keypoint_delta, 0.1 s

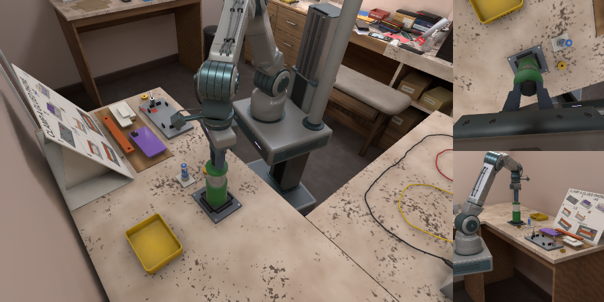R -10 500 472, -1 100 0, -38 0 93, 26. Camera 1532, 2 70 71, 100 -3 0

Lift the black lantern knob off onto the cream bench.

R500500501498500529503500469
